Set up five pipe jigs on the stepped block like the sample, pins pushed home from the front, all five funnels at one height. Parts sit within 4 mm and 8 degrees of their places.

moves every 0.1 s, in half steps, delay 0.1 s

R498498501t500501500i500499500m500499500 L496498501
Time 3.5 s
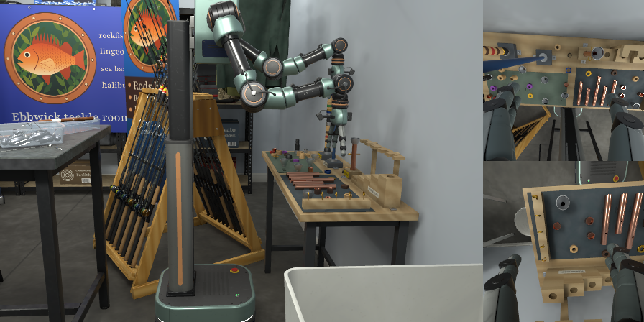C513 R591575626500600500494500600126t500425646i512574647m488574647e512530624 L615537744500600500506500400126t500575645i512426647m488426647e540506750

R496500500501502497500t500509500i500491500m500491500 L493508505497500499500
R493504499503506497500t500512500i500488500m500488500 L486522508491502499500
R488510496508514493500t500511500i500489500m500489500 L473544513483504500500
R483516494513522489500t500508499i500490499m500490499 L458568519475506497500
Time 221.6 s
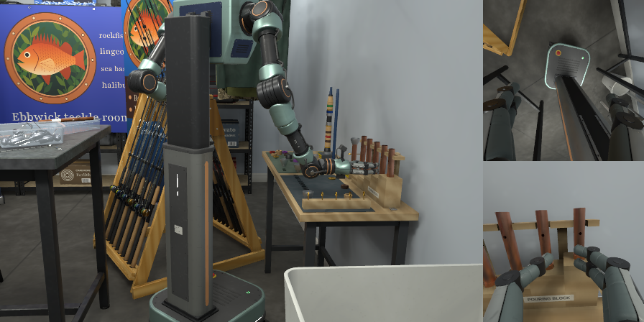C513 R625593624600500505505500400031t500476645i512524646m488523647e530524607 L455598738509597480584481449126t500575645i512426647m488426647e400520691

R512504465
R507502486500500500500
hold
R498498501
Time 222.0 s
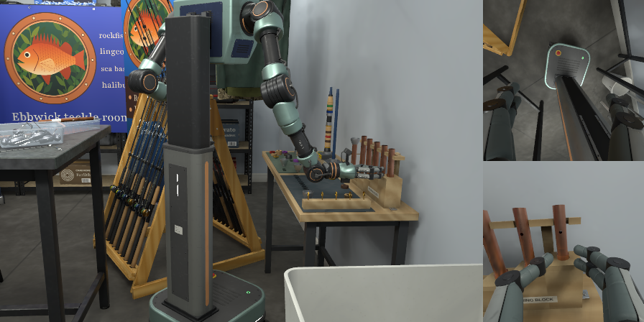C513 R627594617600500506506500400031t500476645i512524646m488523647e533523607 L455598738509597480584481449126t500575645i512426647m488426647e400520691

hold
hold
hold
R505498502
R512498504
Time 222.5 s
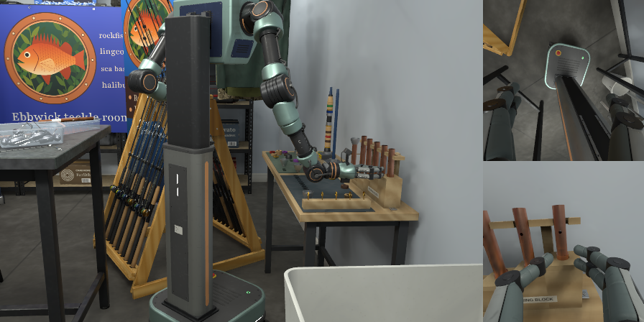C513 R627594617600500505505500400031t500476645i512524646m488523647e533523607 L455598738509597480584481449126t500575645i512426647m488426647e400520691

R523498504498500501500
R532498505
R536498503498500501500
R534498504
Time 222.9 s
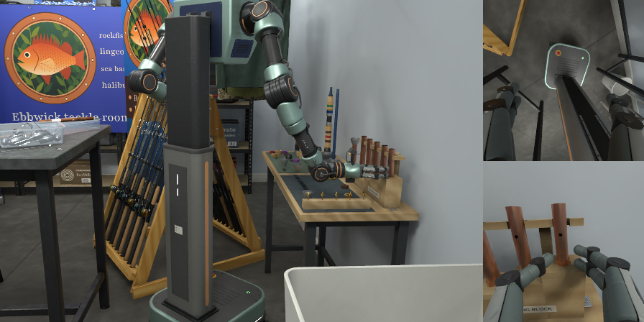C513 R634594617600500506506499400031t500476645i512524646m488523647e537524609 L455598738509597480584481449126t500575645i512426647m488426647e400520691

R525500503498500501500
R516498502
R507498501
hold
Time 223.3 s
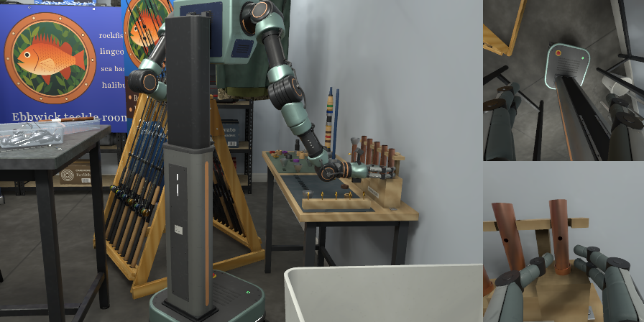C513 R638594617600501506506498400031t500476645i512524646m488523647e540525610 L455598738509597480584481449126t500575645i512426647m488426647e400520691

hold
Rt500504500i500496500m500495500
Ri500495500
Rt500504500m500495500
Rt500504500i500495500m500495500
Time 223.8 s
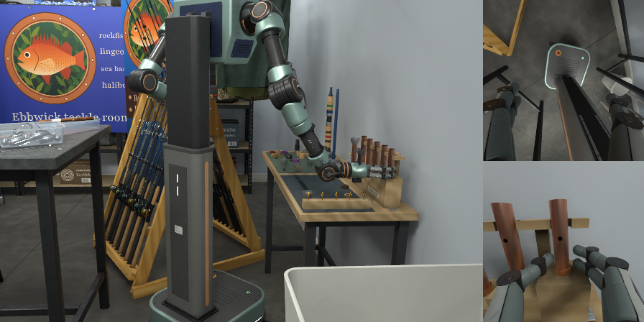C513 R638594617600501506506498400026t500478645i512521647m488521647e540525610 L455598738509597480584481449126t500575645i512426647m488426647e400520691

Rt500505500i500495500m500495500
Rt500499500i500495500m500499500
Rt500499500i500495500
Rt500504498i500498499m500496498
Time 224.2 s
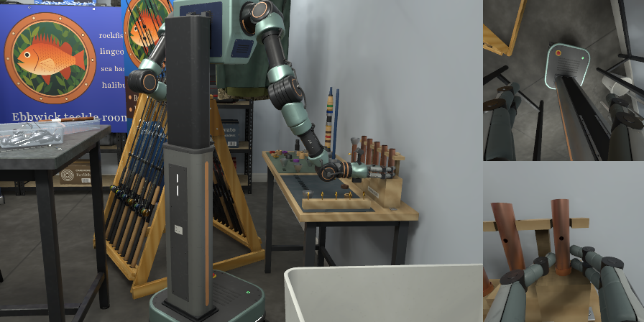C513 R638594617600501506506498400021t500479646i512516647m488518647e540525610 L455598738509597480584481449126t500575645i512426647m488426647e400520691

Rt500510497i500497499m500493498
Rt500514496i500495498m500490497
Ri500493497
Rt500511496
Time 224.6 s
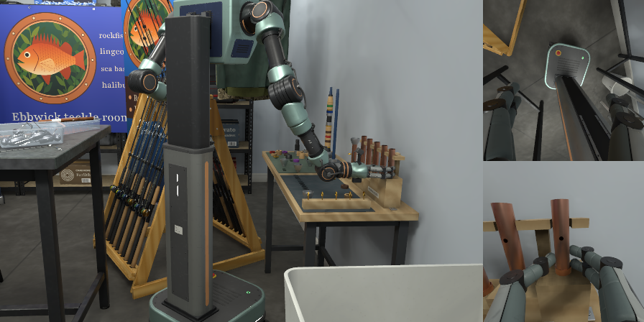C513 R638594617600501506506498400018t500482645i512516647m488517647e540525610 L455598738509597480584481449126t500575645i512426647m488426647e400520691

Ri500492497
hold
hold
R499498503498500501500t500518492i500486494m500485494
R499500503t500527486i500479490m500477490
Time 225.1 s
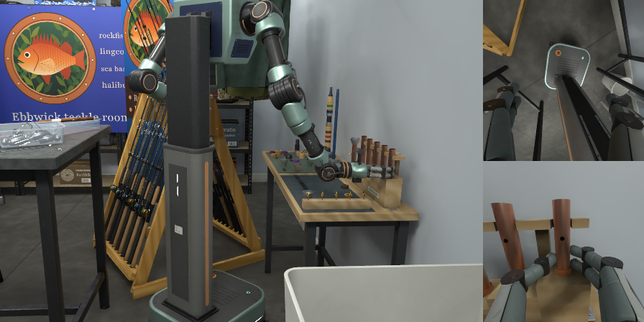C513 R638594617600501506506498400018t500482645i512516647m488517647e540525610 L455598738509597480584481449126t500575645i512426647m488426647e400520691

R500504500499500503500t500528485i500477489m500476489
R498506501t500528485
R498508501499500503500
R498510501
